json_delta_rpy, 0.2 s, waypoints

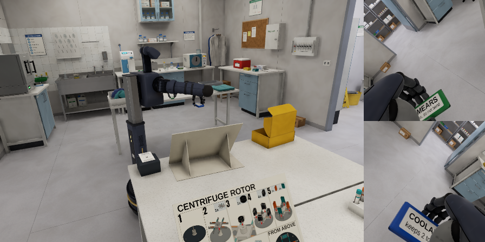R 437 -169 174, 3 -1 -100, 98 -18 3, 53, tips 15 15 125, 21 83 125, 4 83 125, -13 83 121, -28 79 109. L 430 250 173, 3 -2 -100, -86 51 -3, 32, tips 16 -25 124, 21 -72 125, 4 -71 125, -12 -71 121, -27 -69 109. Base. Camera -810 -1720 726, 53 78 -34, 81 -58 -5

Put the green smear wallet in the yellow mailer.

{"right": {"position": {"x": 0.6, "y": -1.0, "z": 0.1}, "rotation": {"roll": 0.1, "pitch": 0.0, "yaw": 0.0}, "grip": 0.40, "thumb": {"thumb_x": 0.8, "thumb_y": 21.0, "thumb_z": -4.0}, "index": {"index_x": -0.2, "index_y": -12.1, "index_z": -1.0}, "middle": {"middle_x": 0.5, "middle_y": -5.9, "middle_z": -0.9}, "ring": {"ring_x": 0.4, "ring_y": -2.7, "ring_z": 0.1}}, "left": {"position": {"x": 0.5, "y": -1.0, "z": 0.2}, "rotation": {"roll": 0.1, "pitch": 0.0, "yaw": 0.0}, "grip": 0.18, "thumb": {"thumb_x": 0.8, "thumb_y": -10.8, "thumb_z": -3.0}, "index": {"index_x": -0.1, "index_y": 5.0, "index_z": -0.9}, "middle": {"middle_x": 0.1, "middle_y": 3.9, "middle_z": -1.3}, "ring": {"ring_x": 0.3, "ring_y": 2.0, "ring_z": -0.6}, "little": {"little_x": -0.1, "little_y": -0.6, "little_z": 0.0}}, "base": {"forward": 62.9, "left": -1.7, "turn_left": -3.5}}
